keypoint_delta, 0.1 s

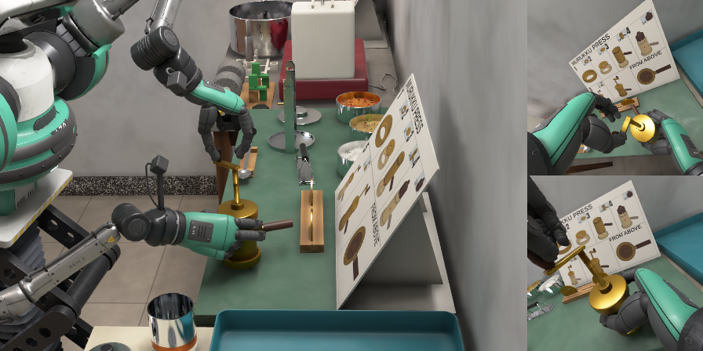R -74 736 1268, 39 49 78, 89 -1 -45, 50, tips 20 14 124, 24 78 125, 7 81 124, -10 43 56, -22 41 51. L -90 591 1282, 0 100 0, -97 0 -24, 27, tips 18 -26 125, 24 -68 125, 7 -69 126, -10 -40 66, -22 -39 60. Camera 803, -2 45 89, 100 4 0

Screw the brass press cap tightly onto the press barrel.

R501507500511501493485503506t498541487i498481496m499479495r500499500l500500500 L508501510495501501503501503t496501500i500499501r500500500l500500500
